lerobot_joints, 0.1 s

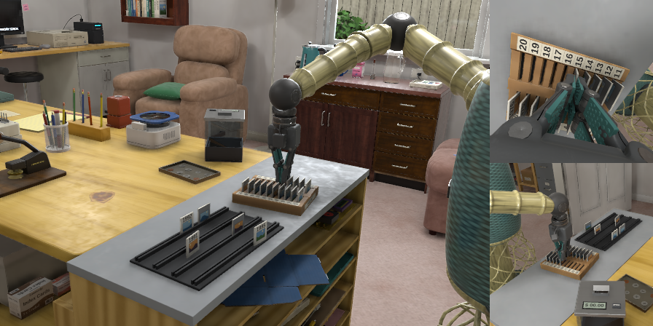R joints 117 38 60 116 106 71 154, 646 -107 62, -3 0 -100, -100 -9 3, 2. Torso joints 483. Camera 123 1116 550, 44 -84 -32, -88 -48 3
{"j1.pos": 116.9, "j2.pos": 38.2, "j3.pos": 59.9, "j4.pos": 115.6, "j5.pos": 106.0, "j6.pos": 71.1, "j7.pos": 153.8, "grip.pos": 2, "t1.pos": 483.0}

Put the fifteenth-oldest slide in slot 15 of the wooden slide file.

{"j1.pos": 116.6, "j2.pos": 38.2, "j3.pos": 59.6, "j4.pos": 115.6, "j5.pos": 105.6, "j6.pos": 70.8, "j7.pos": 153.8, "grip.pos": 0, "t1.pos": 483.0}
